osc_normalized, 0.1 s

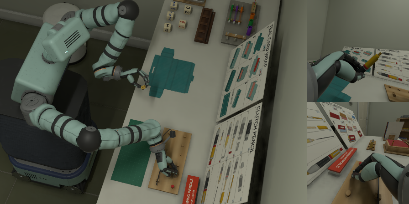R 732 -276 34, 70 -2 -71, -2 -100 0, 0, tips 13 33 104, 14 43 105, 5 37 61. L 519 39 135, 80 -47 -38, -60 -63 -49, 10, tips 12 -28 104, 17 -50 105, 3 -51 104. Base. Camera 791 -1051 1777, -11 52 -84, 97 24 2

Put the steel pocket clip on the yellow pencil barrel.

[0.000, 0.000, 0.000, 0.000, 0.000, 0.000, 0.99, 0.000, 0.014, 0.002, 0.002, -0.007, 0.000, 0.000, 0.000, -0.008, 0.000, 0.000, 0.000, 0.000, 0.000, 0.000, 1.00, 0.000, 0.000, 0.000, 0.000, 0.000, 0.000, 0.000, 0.000, 0.000, 0.000, 0.000, 0.000]
